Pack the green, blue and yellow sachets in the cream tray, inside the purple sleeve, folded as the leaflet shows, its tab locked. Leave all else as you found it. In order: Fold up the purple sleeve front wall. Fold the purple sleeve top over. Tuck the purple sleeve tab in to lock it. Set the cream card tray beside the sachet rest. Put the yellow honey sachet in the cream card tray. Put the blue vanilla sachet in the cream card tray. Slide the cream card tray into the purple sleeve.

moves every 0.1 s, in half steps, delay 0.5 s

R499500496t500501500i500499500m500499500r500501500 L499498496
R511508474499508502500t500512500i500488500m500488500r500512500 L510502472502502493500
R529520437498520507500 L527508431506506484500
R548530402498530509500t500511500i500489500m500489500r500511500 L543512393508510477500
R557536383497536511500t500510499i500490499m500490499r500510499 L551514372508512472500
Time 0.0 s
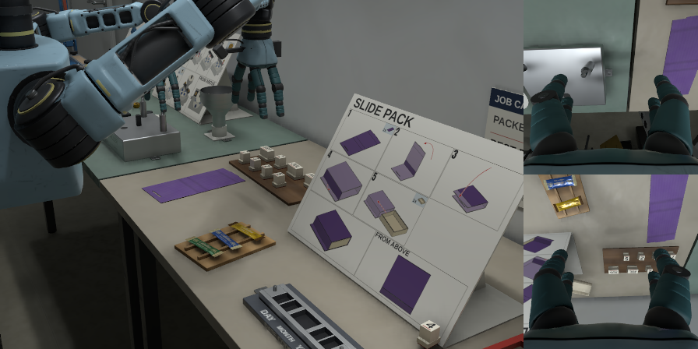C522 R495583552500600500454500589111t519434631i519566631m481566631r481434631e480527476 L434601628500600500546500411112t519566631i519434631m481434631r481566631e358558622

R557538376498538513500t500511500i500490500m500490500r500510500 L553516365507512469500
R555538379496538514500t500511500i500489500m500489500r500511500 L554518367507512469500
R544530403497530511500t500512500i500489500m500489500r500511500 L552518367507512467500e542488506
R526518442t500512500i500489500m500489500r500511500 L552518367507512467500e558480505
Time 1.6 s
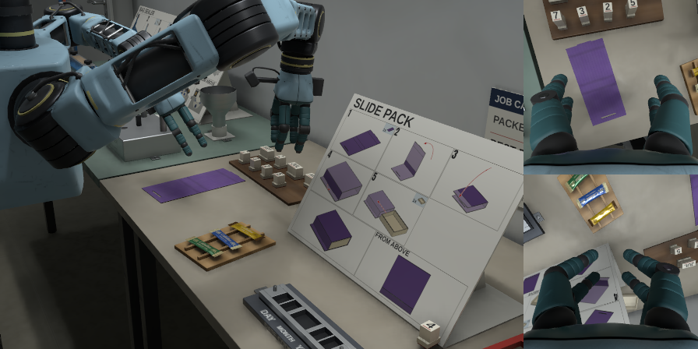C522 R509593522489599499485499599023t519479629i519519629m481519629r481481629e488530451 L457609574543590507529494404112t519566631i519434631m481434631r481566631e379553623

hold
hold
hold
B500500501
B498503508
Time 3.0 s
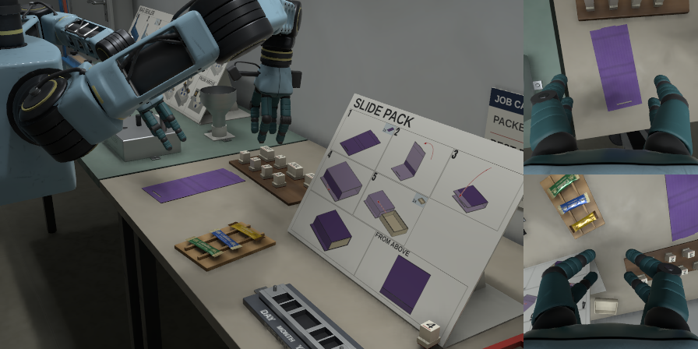C522 R495593543489599498471499596039t519472631i519528631m481528631r481472631e484530469 L436609587542590513542494409112t519566631i519434631m481434631r481566631e351553624

B480523565
R503500497500500500500 B484520555
B487516543
B491511530
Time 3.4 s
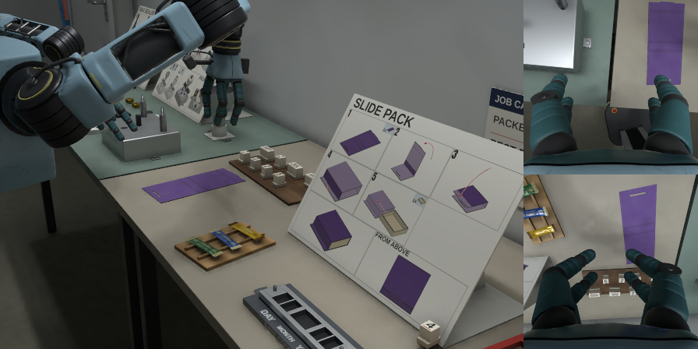C522 R468593571490599495451499587039t519472631i519528631m481528631r481472631e474530497 L401609601538590522560494420112t519566631i519434631m481434631r481566631e310553619

B496506516
hold
hold
hold
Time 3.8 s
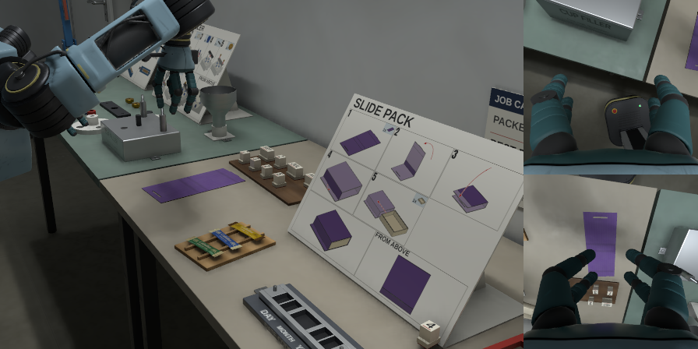C522 R443592587491599493438500578039t519472631i519528631m481528631r481472631e461530516 L372609606534590529573494432112t519566631i519434631m481434631r481566631e280553609

hold
hold
hold
R499500498
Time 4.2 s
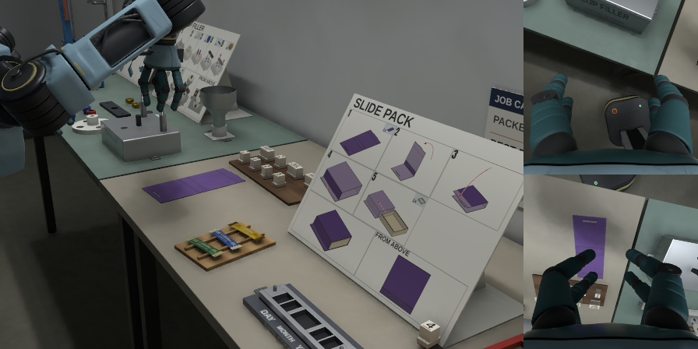C522 R440593590491599493435499576039t519472631i519528631m481528631r481472631e459530519 L368609606533590530575494434112t519566631i519434631m481434631r481566631e275553607

hold
hold
hold
R516516499500502500500 L523504485505502496500
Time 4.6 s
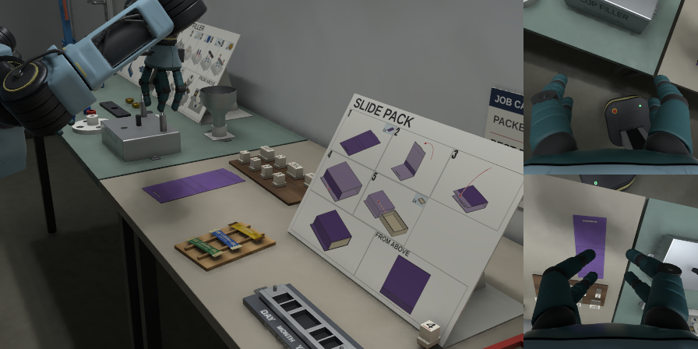C522 R439592590491599493435499576039t519472631i519528631m481528631r481472631e459530519 L367609606533590530575494434112t519566631i519434631m481434631r481566631e275553607

R536532502 L548508471508504493500
R551546503500504500500 L567512459512506490500e575504534
R562552504498504501500 L580514453513508488500e589566538
R568560505498504501500e508524506 L590518446516510485500e602626534
R575566505498506501500e516540510 L599518439518508482500e618660523
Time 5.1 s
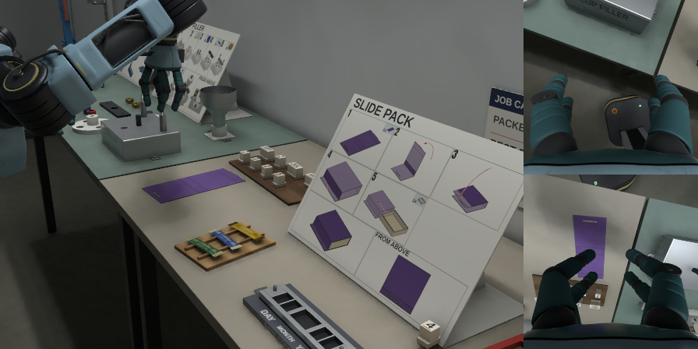C522 R440593590491599493436499576039t519472631i519528631m481528631r481472631e459530519 L368609606533589530574495433112t519566631i519434631m481434631r481566631e276553607

R584576508500506500500e515550514 L611522433519508480500e632656500
R594584507500508500500 L624524427520510477500e640632481
R600590507500508500500 L633526420524510476500e642614464
R598590508500508500500 L636526417525512474500e633610441
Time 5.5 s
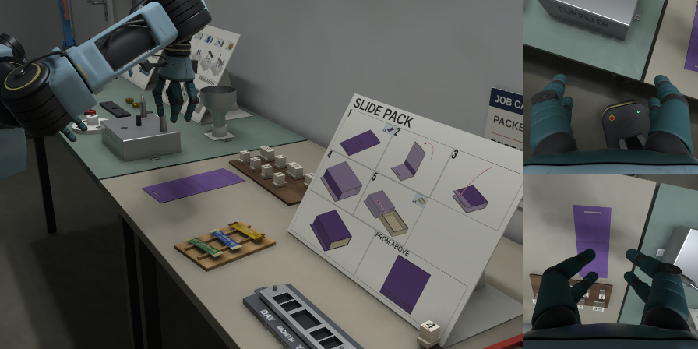C522 R449602591490599492437500578039t519472631i519528631m481528631r481472631e461535520 L381611599539585535571496430112t519566631i519434631m481434631r481566631e291561614

R575568505 L636526417525512474500e620614420
L634526418526514475500e602616400
R515512500 L632526418526514475500e587610386
L628524420524514476500e574596377
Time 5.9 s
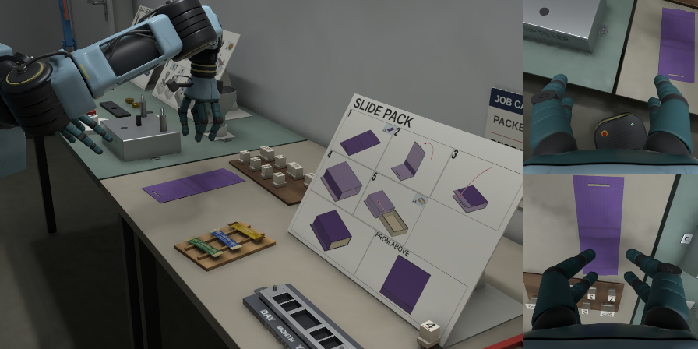C522 R464615592489599492440500580039t519472631i519528631m481528631r481472631e464543522 L401615588550576541567496426112t519566631i519434631m481434631r481566631e314584612

L594520438520510482500e548568404
L554512465e523536443
hold
hold
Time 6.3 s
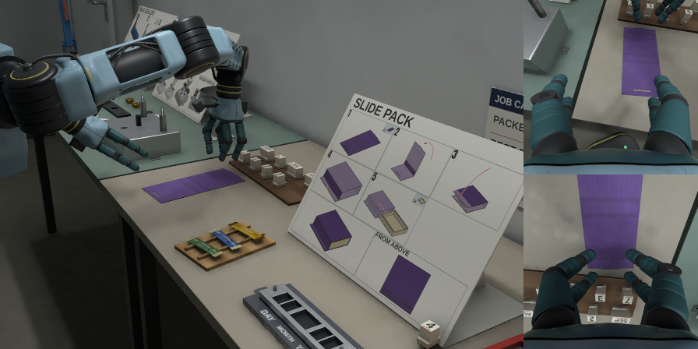C522 R474624593488599492442500582039t519472631i519528631m481528631r481472631e464550525 L424620575562563547561498421112t519566631i519434631m481434631r481566631e333602597

hold
L498498499
L498498499
hold
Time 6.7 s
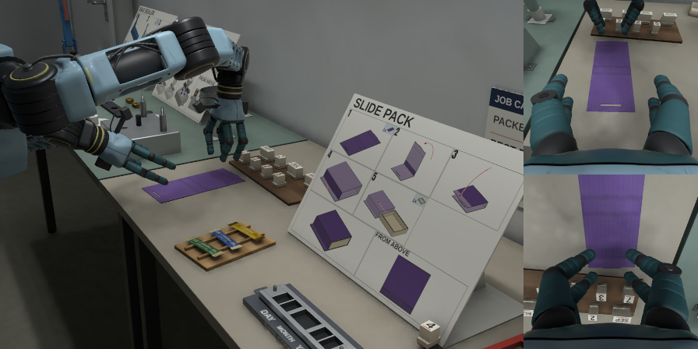C522 R474624593489599492442500582039t519472631i519528631m481528631r481472631e464550525 L437622567569554549558500419112t519566631i519434631m481434631r481566631e340610584

R494498500
R494496500
hold
hold
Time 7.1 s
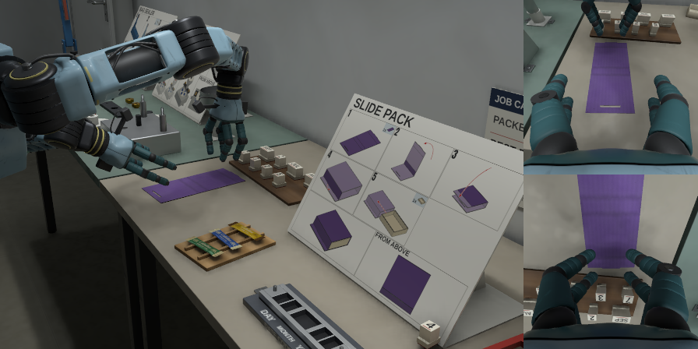C522 R474624593489599492442500582039t519472631i519528631m481528631r481472631e464550525 L437622567569553549558500418112t519566631i519434631m481434631r481566631e339611584

hold
Lm500503500r500497500
Lm500505501r500495501
Lm500509502r500491502
Lm500510502r500490502
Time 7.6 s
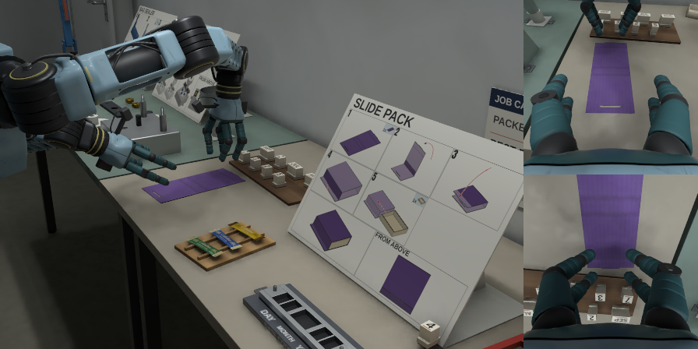C522 R474624593489599492442500582039t519472631i519528631m481528631r481472631e464550525 L437622567569553549558500418112t519566631i519434631m481434631r481566631e339611584

Lm500509501r500491501
Lm500508501r500492501
Lm500507500r500493500
Lm500507500r500493500
Lm500506499r500494499
Lm500506499r500494499
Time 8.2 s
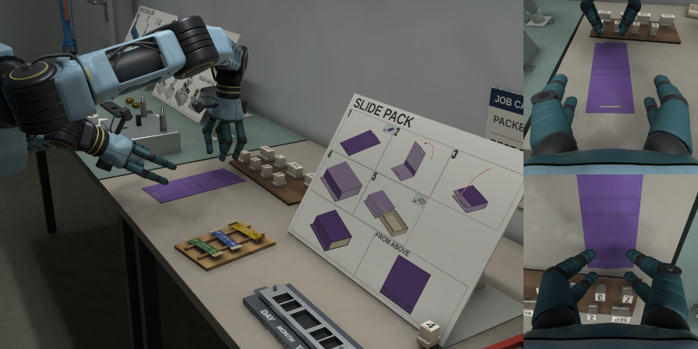C522 R474624593489599492442500582039t519472631i519528631m481528631r481472631e464550525 L437622567569553549558500418112t519566631i519434631m481443633r481557633e339611584

Lm500506499r500494499
Lm500507499r500493499
Lm500506499r500494499
Lm500504499r500496499
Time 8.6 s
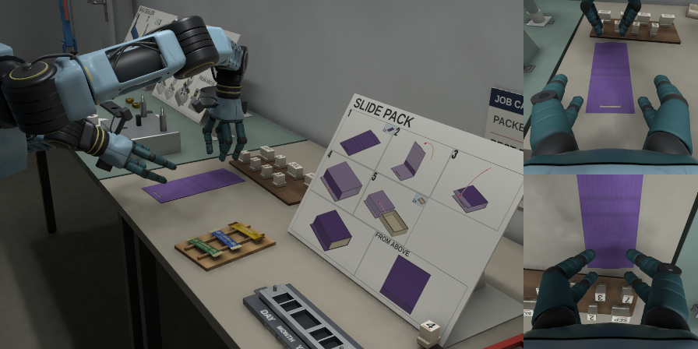C522 R474624593489599492442500582039t519472631i519528631m481528631r481472631e464550525 L437622567569553549558500418112t519566631i519434631m481451633r481549633e339611584

hold
hold
L496498499
hold
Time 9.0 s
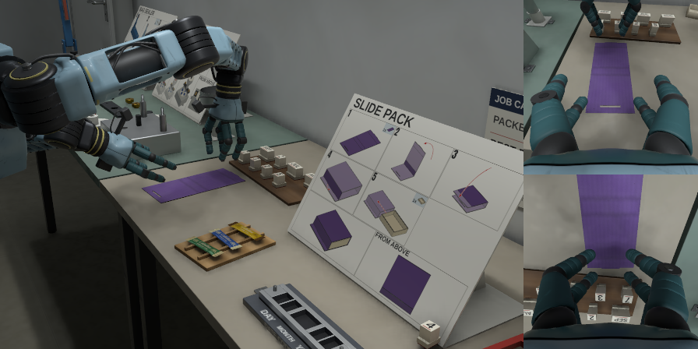C522 R474624593489599492442500582039t519472631i519528631m481528631r481472631e464550525 L437622567569553549558500418112t519566631i519434631m481459632r481541632e339611584

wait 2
L503518503e493514490
L508536506e485526477
L513550509e480536468
L512554511e479536465
L509546508e481530470
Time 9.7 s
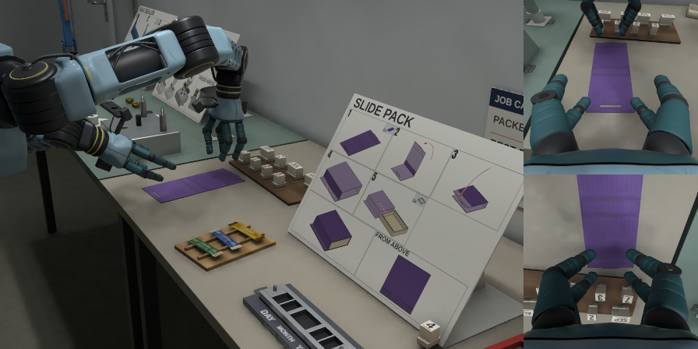C522 R474624593489599492442500582039t519472631i519528631m481528631r481472631e464550525 L437622567569553549558500418112t519566631i519434631m481462631r481538631e339611584

L501536502e482524474
L493520496e483520478
L484510490e482518482
L479504487e484514488
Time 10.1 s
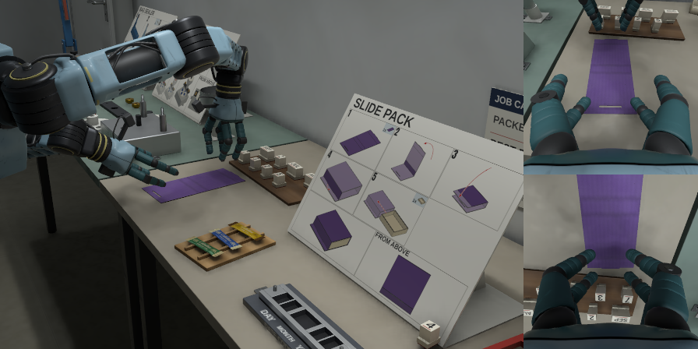C522 R474624593489599492442500582039t519472631i519528631m481528631r481472631e464550525 L438628568569553549558500418112t519566631i519434631m481462631r481538631e337615580

L479504485
hold
L490502495r500501500
hold
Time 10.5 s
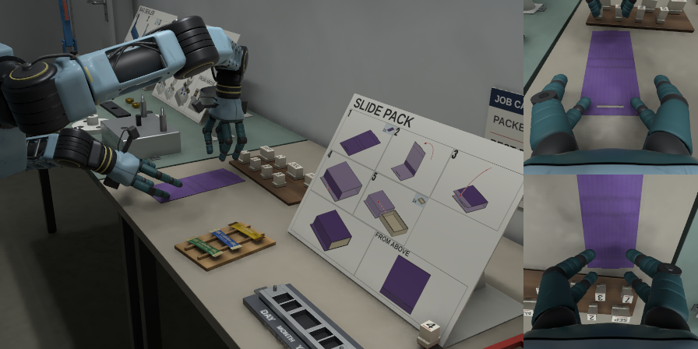C522 R474624593489599492442500582039t519472631i519528631m481528631r481472631e464550525 L439633568569553549558500418112t519566631i519434631m481462631r481538631e334619576

Lm500499500
hold
hold
R501520502 L498504499
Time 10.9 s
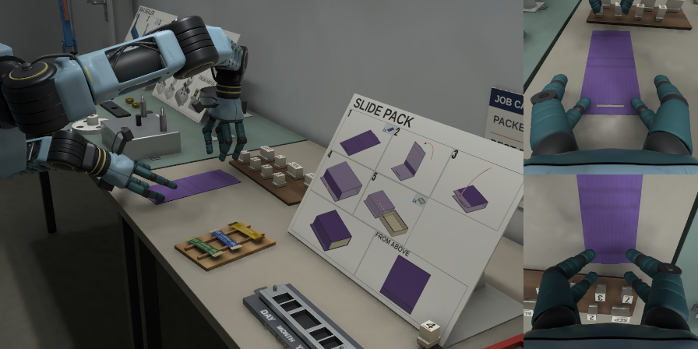C522 R474624593489599492442500582039t519472631i519528631m481528631r481472631e464550525 L436633567570553549557500418112t519566631i519434631m481462631r481538631e332620575

R505540503
R507554504
R507556504 L498506501
R505546503500502500500
R501536502
hold
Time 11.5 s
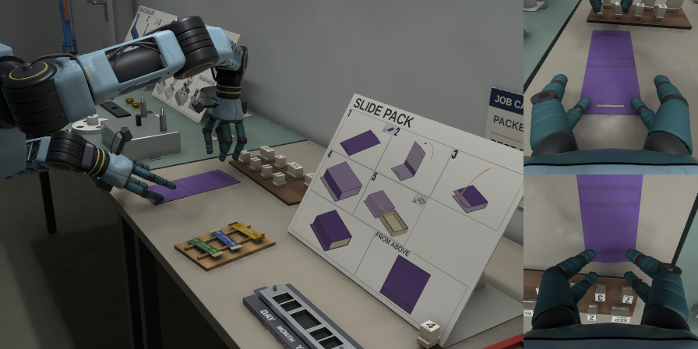C522 R474625593489599492442500582039t519472631i519528631m481528631r481472631e463551526 L436633566569553549558500418112t519566631i519434631m481462631r481539631e332620575

hold
R499502498 Lm500500501
Lr500500501
hold
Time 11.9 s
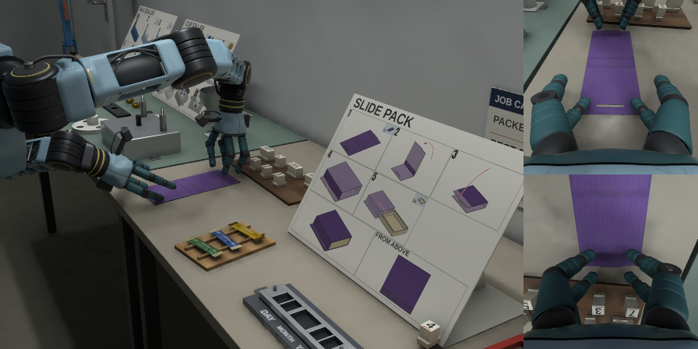C522 R475634594488599492443500582039t519472631i519528631m481528631r481472631e463557528 L436633566570553549558500418112t519566631i519434631m481462631r481538631e332620575

hold
L498510501m500500499r500500499
L498512501
Lm500499499
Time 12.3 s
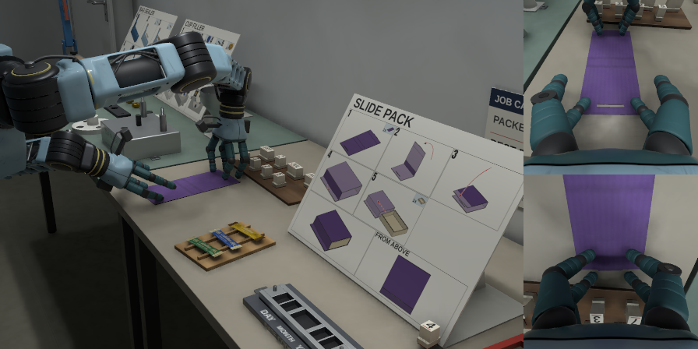C522 R475636594488599492443500582039t519472631i519528631m481528631r481472631e463557528 L436633566569553549558500418112t519566631i519434631m481462631r481539631e332620575

L498512501
hold
Lm500500501r500501502
hold
hold
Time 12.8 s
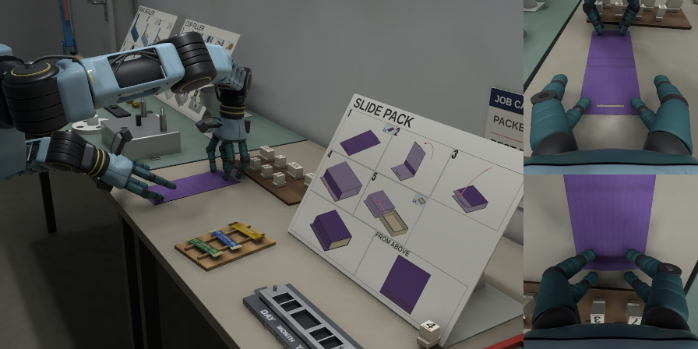C522 R475636594488599492443500582039t519472631i519528631m481528631r481472631e463557528 L436633566570552549558500418112t519566631i519434631m481461630r481538630e332620575

R495500497 L498514501
R490498495 L498516501
R492490494
R492478494
R489464493 Lr500501499
R484452490
R479442485
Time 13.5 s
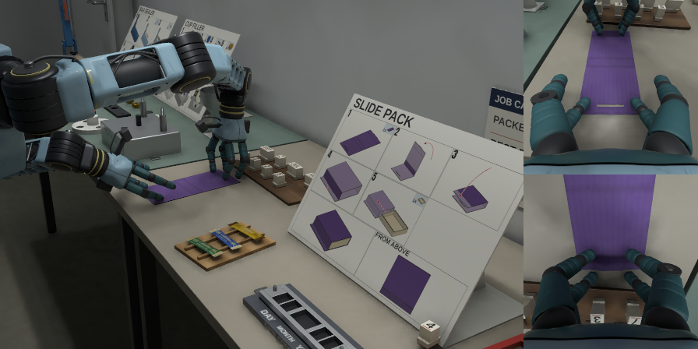C522 R475636594489599492443500582039t519472631i519528631m481528631r481472631e463557528 L436633566570552549557500418112t519566631i519434631m481461631r481538632e332621575

R474438483 L501516502m500501501r500501500
R466436477 L501516504m500502501
R463440476 Lm500503502r500501502
R477454486
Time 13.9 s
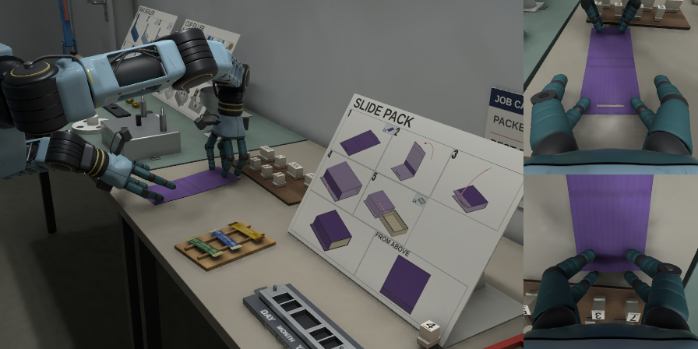C522 R474632593489599493443500582039t519472631i519528631m481528631r481472631e464553526 L436633566570552549557500418112t519566631i519434631m481461631r481538631e332621575

R503468503
R527500519497500503500
R537524526
R529528520
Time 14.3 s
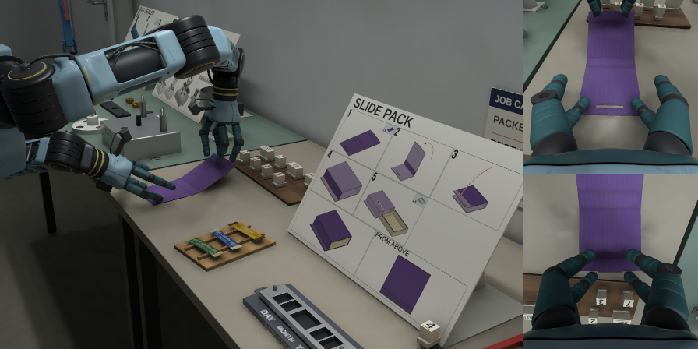C522 R470622591489599493443500582039t519472631i519528631m481528631r481472631e466547521 L436633566570553549557500418112t519566631i519434631m481461631r481539630e332621575

R516518512
R506506505500500500500
hold
hold
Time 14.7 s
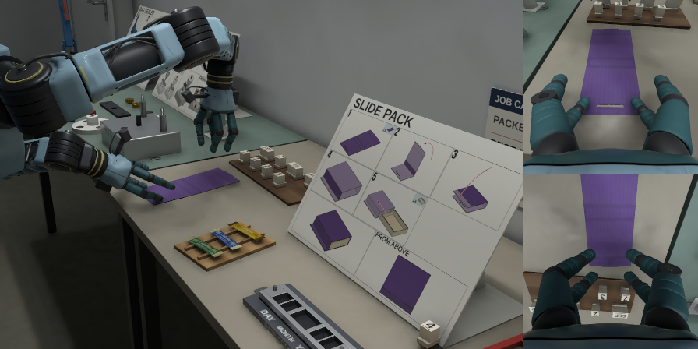C522 R471618591488599492443500582039t519472631i519528631m481528631r481472631e464548523 L436633566570552549557500418112t519566631i519434631m481461632r481539631e332621575

hold
hold
hold
hold
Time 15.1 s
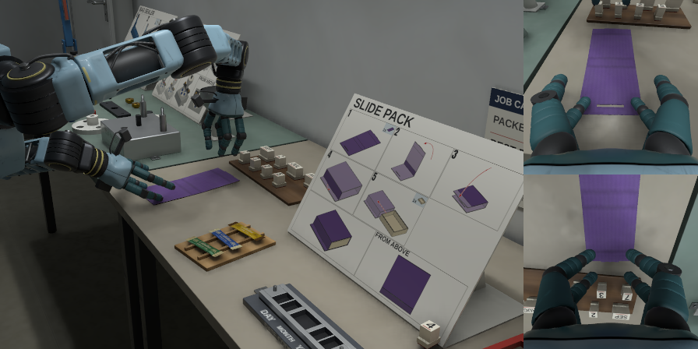C522 R473621593487599491443500582039t519472631i519528631m481528631r481472631e463550526 L436633566570553549557500418112t519566631i519434631m481461632r481539631e332621575

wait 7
R502502499
R504504501
hold
hold
hold
R505522503
R507542504502500499500
R512558505501502498500
